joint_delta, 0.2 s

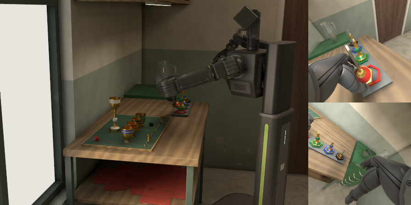R joints 143 88 -123 122 -91 70 -159, 441 -340 1029, 0 0 -100, 97 26 0, 81, tips 13 -10 103, 18 89 104, 3 90 105, -11 90 102, -24 88 86. L joints 64 46 -74 97 99 -55 -11, 485 86 830, -31 -19 -93, -52 85 0, 31, tips 12 -10 104, 13 -68 105, 6 -38 52, -9 -36 47, -18 -35 43. Torso joints 647. Base. Camera -925 1950 1394, 63 -74 -23, -76 -65 1

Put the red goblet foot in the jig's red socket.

R500501500501500500500500t500500500 L491468491485481514505485t502476495i501524495m500500500r500500500l500500500 B500500500
